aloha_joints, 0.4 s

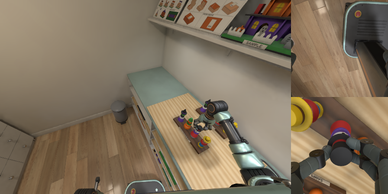R joints 6 36 101 37 -105 -53, 438 -408 968, 0 0 -100, 50 87 0, 18, tips 0 -18 144, 12 17 146, -12 18 146. L joints -52 4 121 2 -70 92, 124 249 806, 0 0 -100, -1 -100 0, 126, tips 0 75 145, 12 -74 147, -12 -74 147. Torso joints 850. Base. Camera 132 -5 1614, 70 -4 -71, -5 -100 0
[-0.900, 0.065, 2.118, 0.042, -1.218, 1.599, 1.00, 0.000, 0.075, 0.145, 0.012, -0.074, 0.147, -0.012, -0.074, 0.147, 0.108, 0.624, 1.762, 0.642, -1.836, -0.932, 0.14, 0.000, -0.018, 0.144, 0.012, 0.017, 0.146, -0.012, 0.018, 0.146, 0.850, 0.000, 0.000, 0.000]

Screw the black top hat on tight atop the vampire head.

[-0.899, 0.066, 2.119, 0.043, -1.219, 1.599, 1.00, 0.000, 0.075, 0.145, 0.012, -0.074, 0.147, -0.012, -0.074, 0.147, 0.106, 0.617, 1.766, 0.640, -1.838, 0.006, 0.03, 0.000, 0.003, 0.135, 0.012, 0.001, 0.140, -0.012, 0.000, 0.139, 0.850, 0.000, 0.000, 0.000]
